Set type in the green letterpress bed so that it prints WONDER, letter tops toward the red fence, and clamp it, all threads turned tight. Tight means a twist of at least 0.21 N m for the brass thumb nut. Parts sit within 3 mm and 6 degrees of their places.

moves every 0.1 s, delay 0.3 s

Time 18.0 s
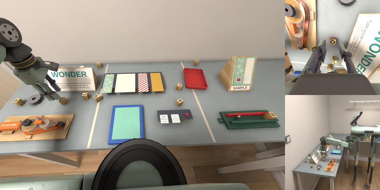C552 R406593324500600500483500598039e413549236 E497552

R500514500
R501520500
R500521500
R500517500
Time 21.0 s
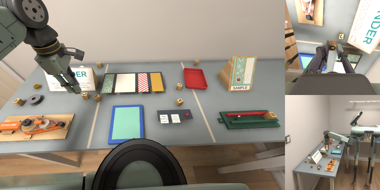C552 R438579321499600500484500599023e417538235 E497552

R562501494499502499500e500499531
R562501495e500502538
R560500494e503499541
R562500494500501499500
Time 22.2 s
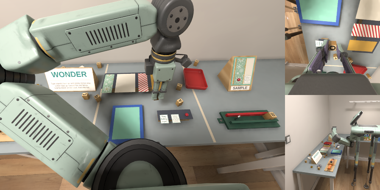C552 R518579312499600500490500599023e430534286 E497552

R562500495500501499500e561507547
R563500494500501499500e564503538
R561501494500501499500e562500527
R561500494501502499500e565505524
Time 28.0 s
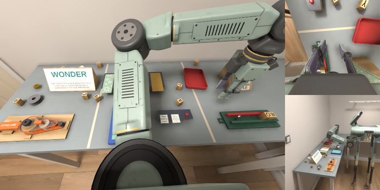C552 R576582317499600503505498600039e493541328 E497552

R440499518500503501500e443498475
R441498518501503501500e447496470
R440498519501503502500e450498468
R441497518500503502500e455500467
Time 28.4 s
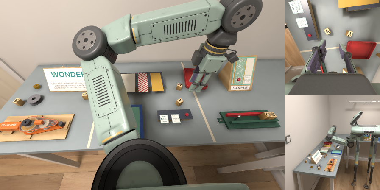C552 R551581326498600503509497600039e467543323 E497552

R442498518500503501500e459499464
R440499519501503501500e461503463
R441498518501502501500e468497461
R441498519500502501500e472499463
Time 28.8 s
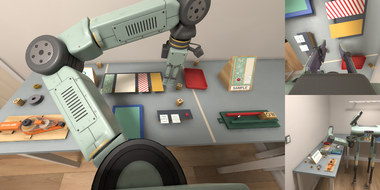C552 R525580334497600504514496599039e445543310 E497552

R440497519501503501500e477497464
R441498519501503501500e481497466
R441497518501503501500e484502472
R441497519501503501500e486508479
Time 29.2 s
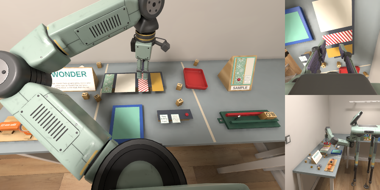C552 R499579342497600505518496598039e430543293 E497552

R441498519501503501500e491498478
R441498519501502502500e494494480
R443497518501502502500e495501488
R442498519501503501500e495506493
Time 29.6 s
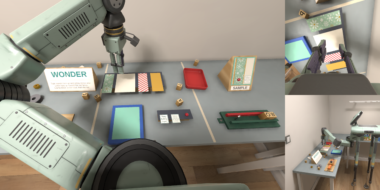C552 R473578351497600506522495597039e422545281 E497552

R442499519501503501500
R442498519501502501500
R443498519501502501500
R442498520502502502500
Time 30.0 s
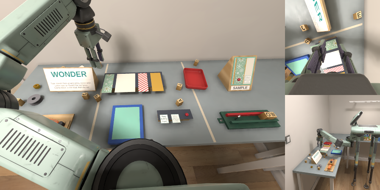C552 R447577359496600507526494596039e419544274 E497552

R443498519502502502500
R442498519501502501500
R443499520501502501500
R443504520502502502500
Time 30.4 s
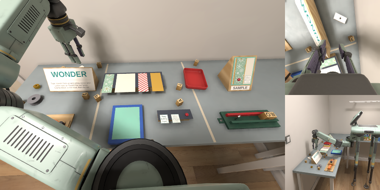C552 R421576367496600509529493595039e420546276 E497552

R447510519502502502500
R456523516
R469536513501501502500
R482537509
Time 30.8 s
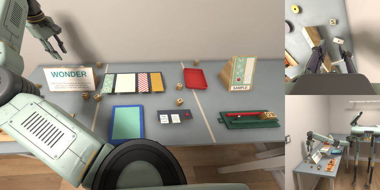C552 R396577375496599510532492594039e424547286 E497552

R493529505
R500516503
R502506502
hold
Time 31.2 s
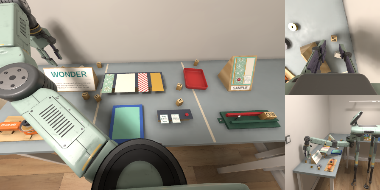C552 R384590379495599511534491594039e428552295 E497552

hold
R498506504500501500500
R496512508500502500500
R496519508500502500500
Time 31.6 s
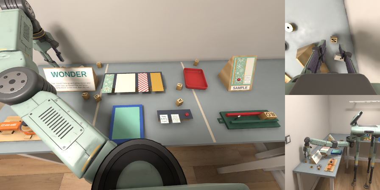C552 R384593379494599511534491594039e426555294 E497552

R498520505500502500500
R499518502
R500512501
R500506500
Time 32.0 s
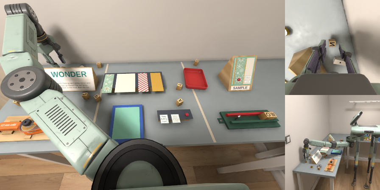C552 R383599382495599511536491593039e428557297 E497552

R500502500
hold
R499500500500500500482
hold
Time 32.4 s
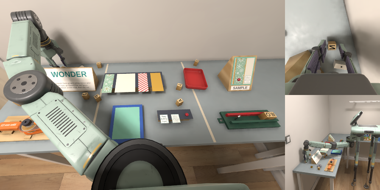C552 R383603382495599511537491593039e427560297 E497552

R500500500
hold
hold
R500500500500500500496
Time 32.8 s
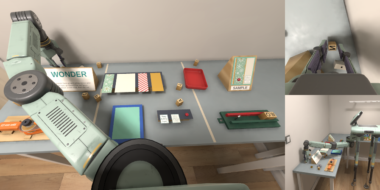C552 R383603382495599511537491593030e427560297 E497552

hold
hold
hold
hold
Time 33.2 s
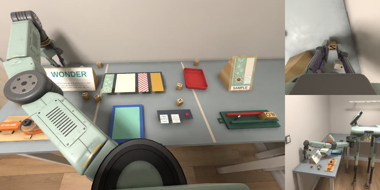C552 R383603382495599511537491593023e427560297 E497552

R500487500
R501472499
R507456498500499500500
R513448496
R523449492500498500500
R534455489
